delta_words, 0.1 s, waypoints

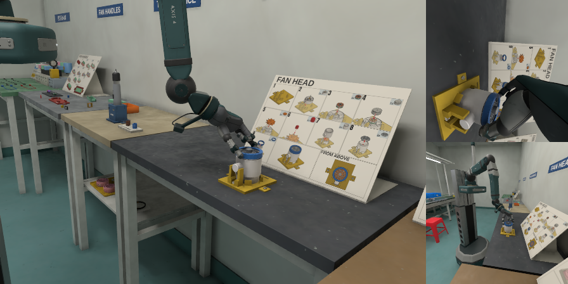R 101 254 818, 57 68 -46, 61 3 80, 46, tips 15 4 125, 15 88 125, 6 44 74. Base. Camera 343, 1 27 96, 100 -4 0

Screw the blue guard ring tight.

R up 1 away 1 tipaway 4 cw 3 tipleft 4 close 4t500501500i500496500m500500500 B500500500
